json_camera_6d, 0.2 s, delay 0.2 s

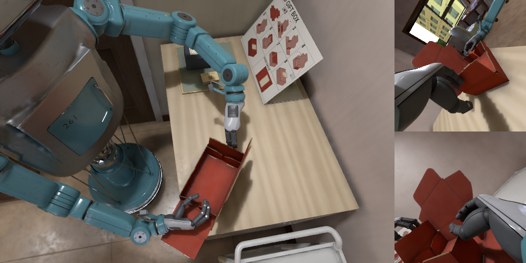R 9 233 787, 60 -73 34, 79 45 -43, 20, tips 24 34 122, 21 66 124, 6 71 124. L 127 19 831, 19 61 77, 14 -79 59, 48, tips 15 -16 125, 21 -78 125, 4 -78 126. Base. Camera 1704, 1 -45 -89
{"right": {"position": [0.009, 0.233, 0.787], "rotation": [-0.159, -0.521, -0.839, 0.787, 0.446, -0.426], "gripper": 0.020, "thumb": [0.024, 0.034, 0.122], "index": [0.021, 0.066, 0.124], "middle": [0.006, 0.071, 0.124]}, "left": {"position": [0.127, 0.019, 0.831], "rotation": [-0.973, 0.006, 0.230, 0.135, -0.794, 0.593], "gripper": 0.048, "thumb": [0.015, -0.016, 0.125], "index": [0.021, -0.078, 0.125], "middle": [0.004, -0.078, 0.126]}, "base": [0.000, 0.000, 0.000]}

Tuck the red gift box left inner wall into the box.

{"right": {"position": [0.005, 0.238, 0.798], "rotation": [-0.139, -0.514, -0.847, 0.790, 0.459, -0.408], "gripper": 0.032, "thumb": [0.016, 0.024, 0.124], "index": [0.021, 0.071, 0.125], "middle": [0.004, 0.072, 0.125]}, "left": {"position": [0.128, 0.020, 0.832], "rotation": [-0.974, 0.004, 0.228, 0.135, -0.794, 0.592], "gripper": 0.047, "thumb": [0.015, -0.016, 0.125], "index": [0.020, -0.078, 0.125], "middle": [0.004, -0.079, 0.126]}, "base": [0.000, 0.000, 0.000]}
